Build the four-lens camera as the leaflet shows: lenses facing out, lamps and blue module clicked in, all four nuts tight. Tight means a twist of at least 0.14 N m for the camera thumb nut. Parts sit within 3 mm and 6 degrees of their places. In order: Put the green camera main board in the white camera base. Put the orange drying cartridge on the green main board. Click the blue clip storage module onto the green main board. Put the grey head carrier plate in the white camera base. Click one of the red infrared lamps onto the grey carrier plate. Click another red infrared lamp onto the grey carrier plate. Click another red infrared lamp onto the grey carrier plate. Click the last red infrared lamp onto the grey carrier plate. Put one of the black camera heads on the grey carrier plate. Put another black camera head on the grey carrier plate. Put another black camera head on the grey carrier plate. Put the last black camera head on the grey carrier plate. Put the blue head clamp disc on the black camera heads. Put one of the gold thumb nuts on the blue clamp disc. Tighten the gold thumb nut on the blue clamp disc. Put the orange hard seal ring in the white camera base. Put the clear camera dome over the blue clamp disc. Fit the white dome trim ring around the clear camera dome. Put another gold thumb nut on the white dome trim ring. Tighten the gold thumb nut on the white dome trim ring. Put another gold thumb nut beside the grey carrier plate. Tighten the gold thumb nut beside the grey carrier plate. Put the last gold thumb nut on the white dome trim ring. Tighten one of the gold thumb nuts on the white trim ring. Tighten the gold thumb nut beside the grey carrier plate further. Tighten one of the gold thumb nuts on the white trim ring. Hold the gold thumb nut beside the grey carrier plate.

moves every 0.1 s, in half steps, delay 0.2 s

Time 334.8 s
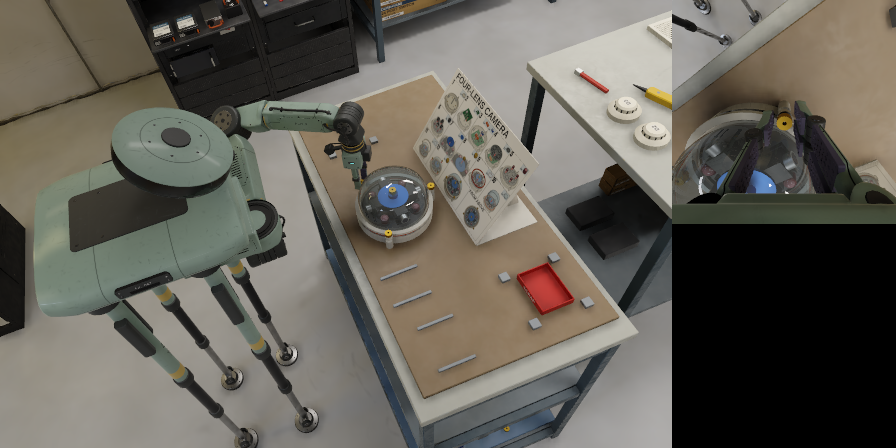C552 R476803519500600500509500600026e389755540

Re499494498
hold
hold
hold
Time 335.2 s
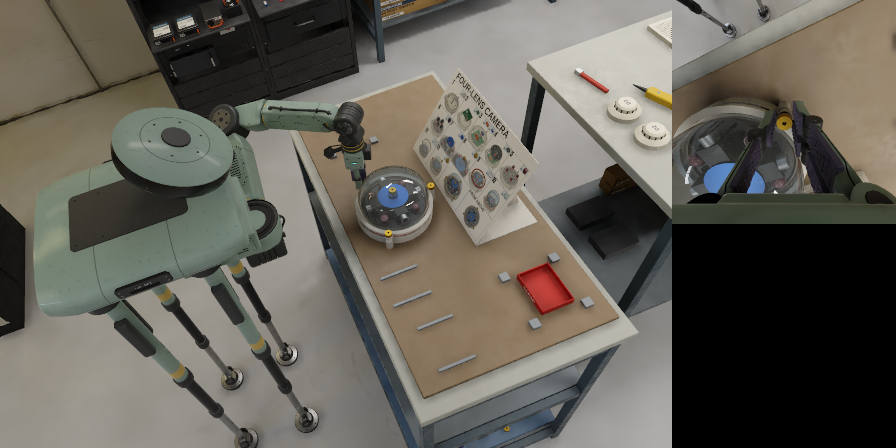C552 R476803519500600500505500600020e388754540

hold
hold
hold
hold
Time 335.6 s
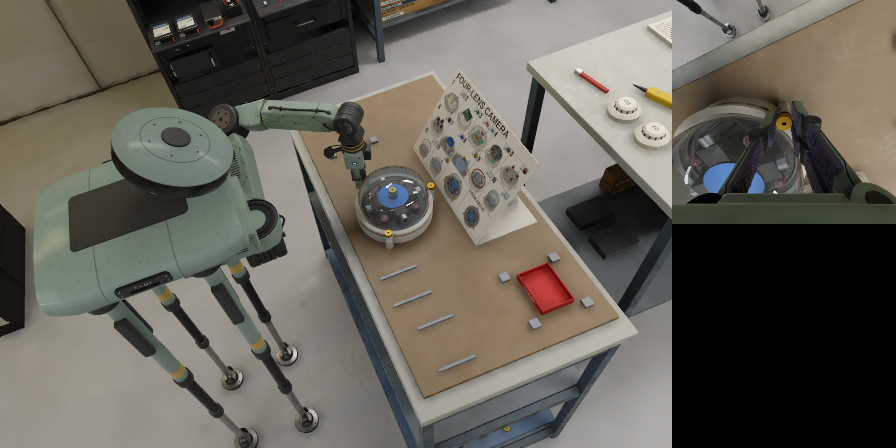C552 R476803519500600500505500600019e388754540

hold
R499500502500526500500
R501500502500552500500
R501500504500564500500e512534516
R501500502500564500500
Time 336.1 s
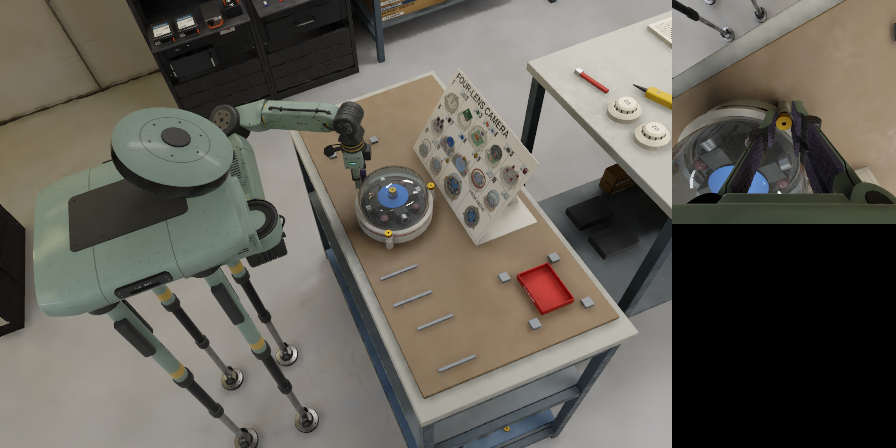C552 R476803519500600500516500599019e389755540

R503500503500564500500
R503500503500560500500e513528512
R501500502500538500500
hold
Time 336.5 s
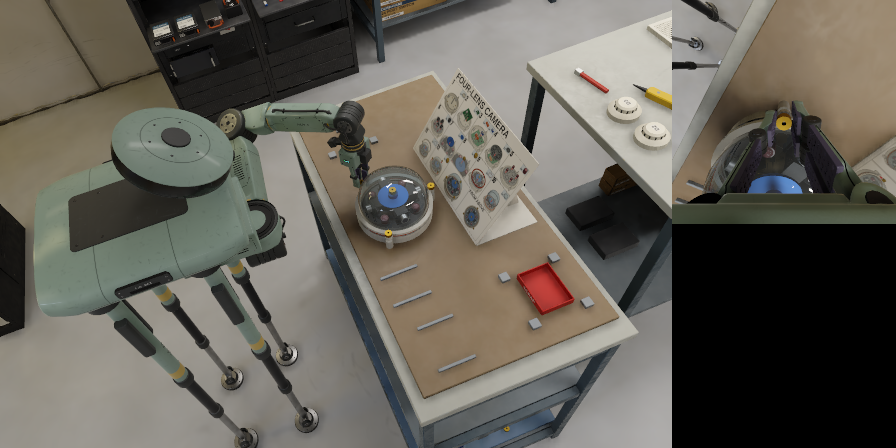C552 R476803520500600500558500581019e391762544

hold
hold
R500500500500502500510
R500500500500502500507
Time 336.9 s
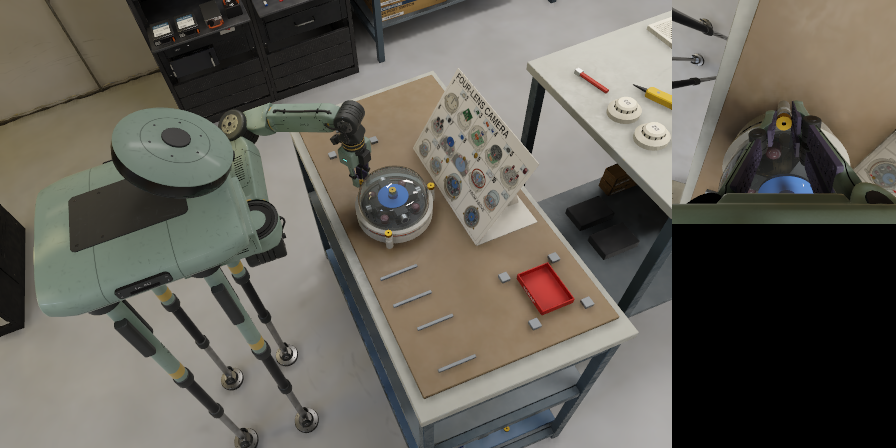C552 R476803520500600500567500574019e392764545

hold
hold
R500500500500478500500
R499500498500442500500e489470488
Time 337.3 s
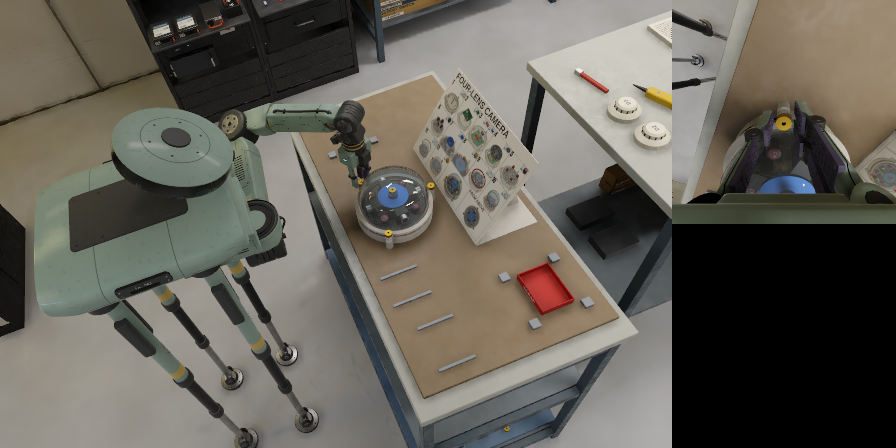C552 R476803520500600500568500573026e392764545

R497500495500414500500
R497500495500406500500e484450476
R499500498498426499500
R501500498498462499500
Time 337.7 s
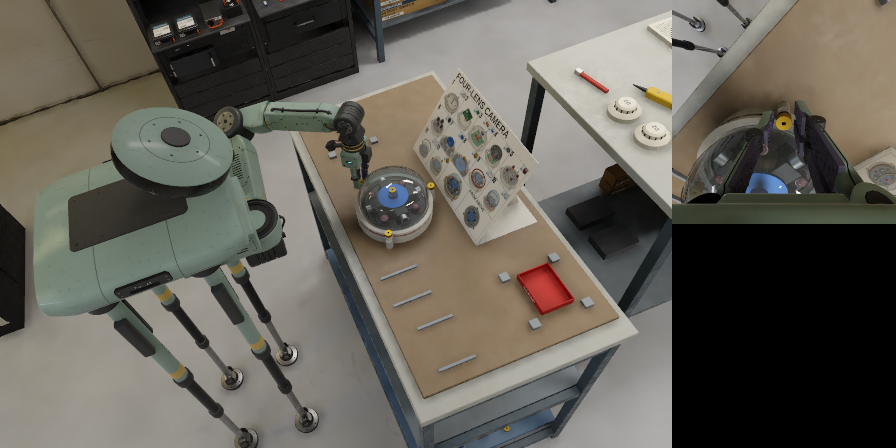C552 R476803519500600500529500596026e390759543

R500500500498490499484
R500500500500500500500
hold
hold
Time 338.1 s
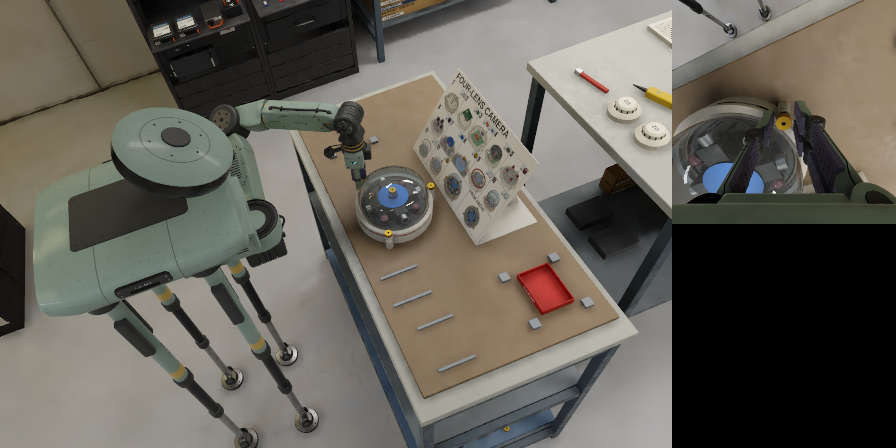C552 R476803519500600500504500600023e388754540

hold
hold
hold
hold
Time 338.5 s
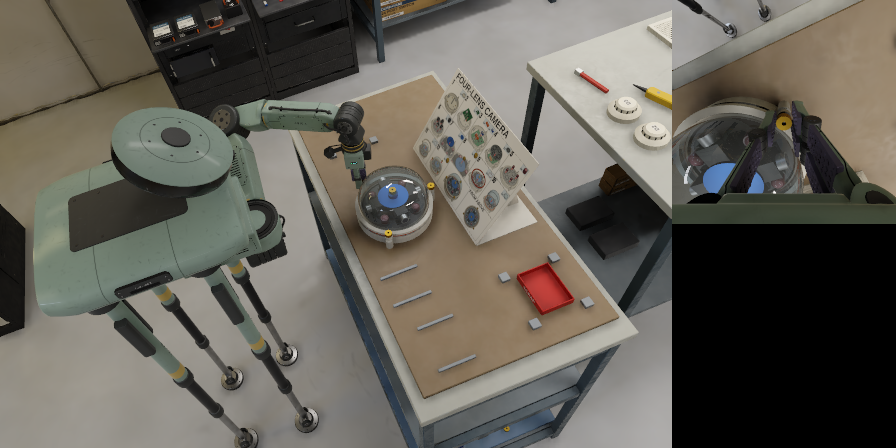C552 R476803519500600500504500600019e389754540

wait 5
R500502500
hold
hold
R501502502500520500500e501506502
R501502502500540500500
R501502502500548500500
R501502502500546500500
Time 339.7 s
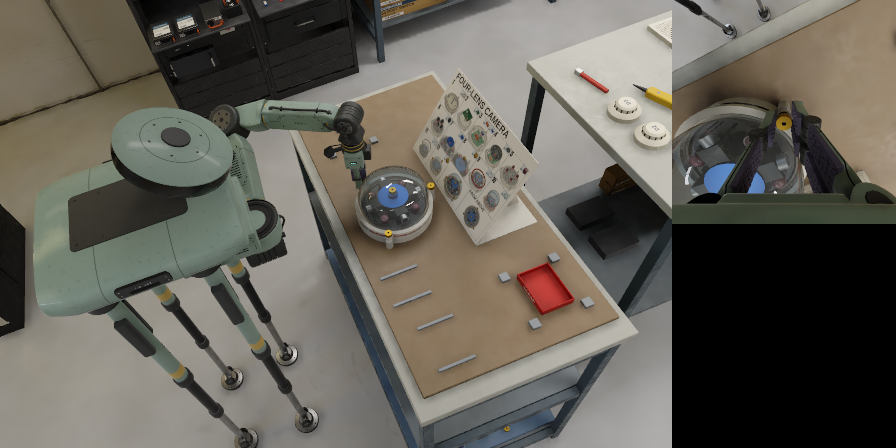C552 R476803519500600500513500599019e389756541

R499500502500528500500
hold
hold
R499500504502522501500e501504502
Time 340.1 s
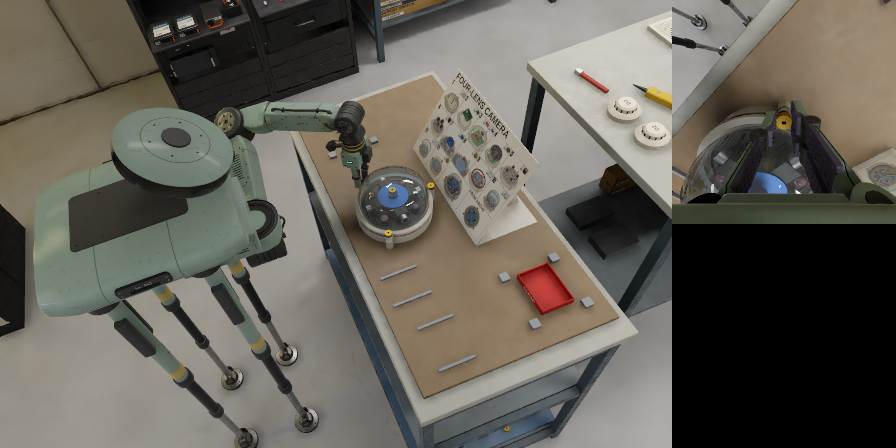C552 R476803519500600499538500593018e390760543

R499500504502540501500
R501500504502548501500
R501500504500546500500
R499500504500530500500
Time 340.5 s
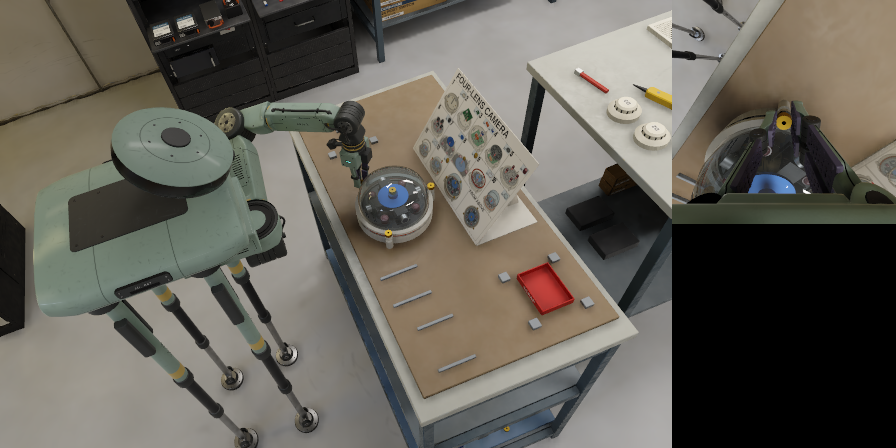C552 R476803519500600500553500585018e391763544

R499500502
R499500502502504501500
hold
R499500502500502500510
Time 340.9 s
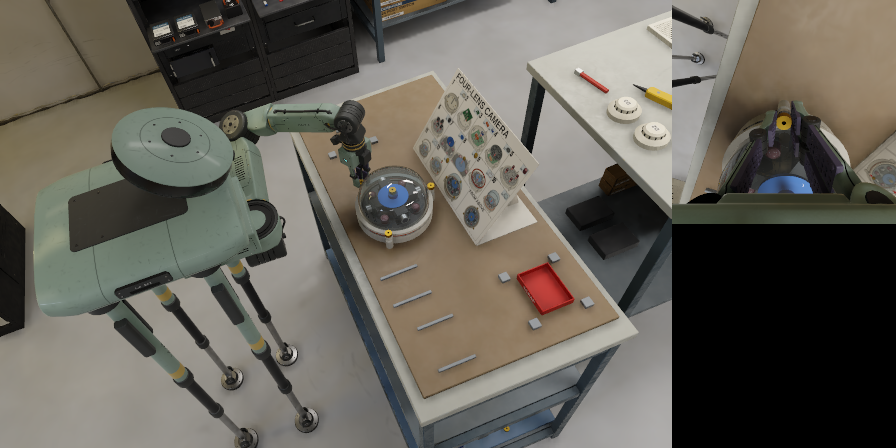C552 R476803520500600499567500574018e392765545

R499500502500502500509e497494497
hold
hold
hold
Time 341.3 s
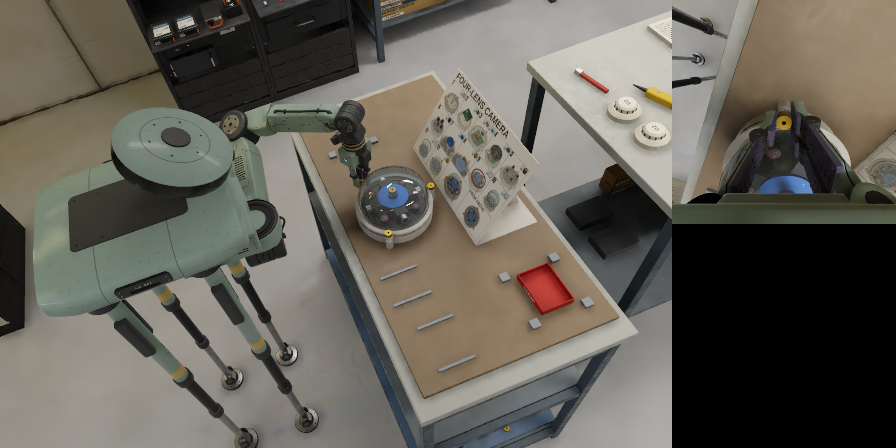C552 R476803520500600499567500574018e392765545

hold
hold
hold
R500498500
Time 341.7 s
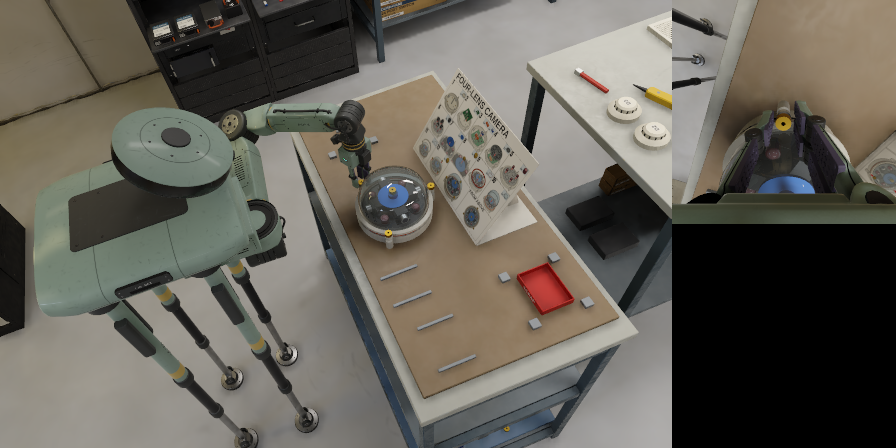C552 R476803520500600500568500574027e392764545

R497480503
R495458503
R495432496500502500500
R499418483500510500500e516458488
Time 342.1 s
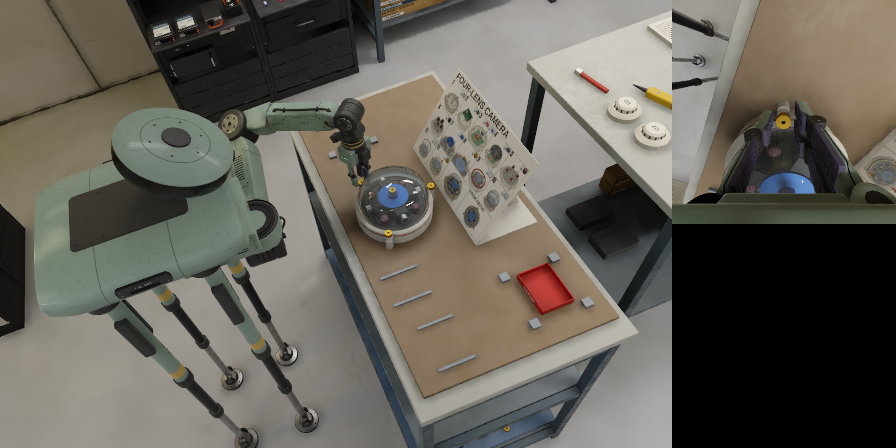C552 R476800520500600500568500573027e392764545

R513418458500524500500e535452488
R522430434500536500500
R530452413499544502500
R536470400499550502500e583474494
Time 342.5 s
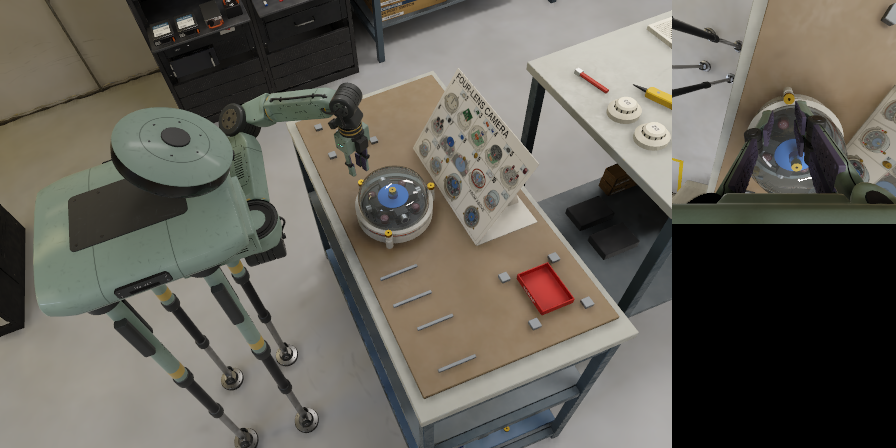C552 R477784514501600500576500565027e395756542

R538488396500554500500e586478491
R536496394500556500500e591484490
R536506396498554499500e594492487
R536518400498550499500e591496483
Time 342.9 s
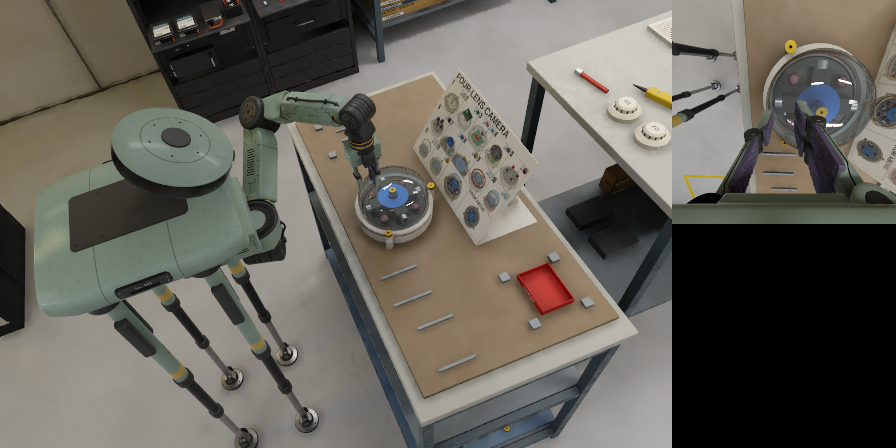C552 R484778494500600500594500533027e412750541

R534540408498548499500e586508484
R529560419500542500503e577518488
R521572444498530499500e558528495
R515574465499520498500e537532503
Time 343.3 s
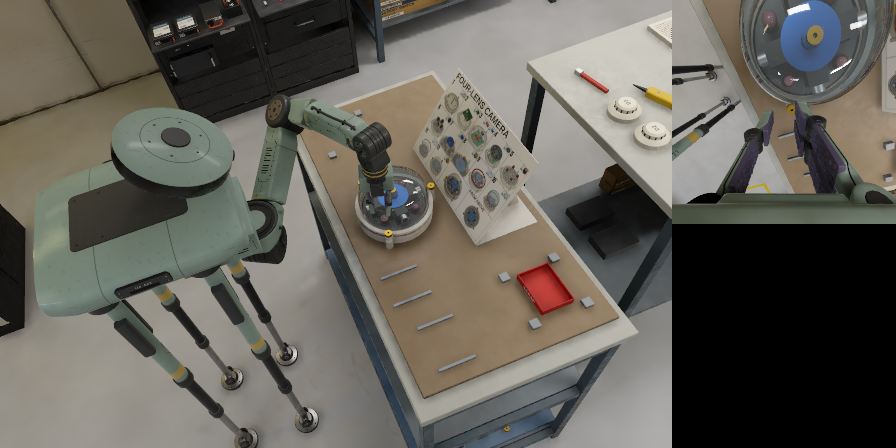C552 R491784473500600500600500497027e431749537

R508560486e516530509
R504540501498504499500e502520509
R500520506e496512507
hold
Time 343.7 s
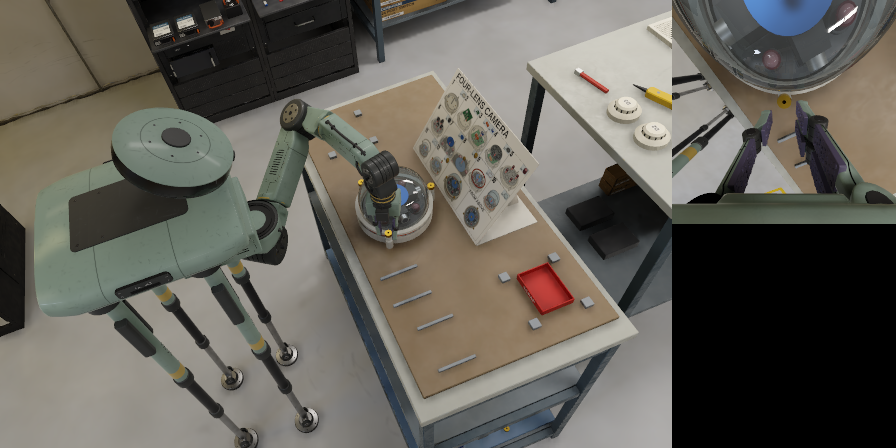C552 R494797467500600500599500484030e441755537

hold
R500500500
R500502500
R501508502500498500500
R503514505
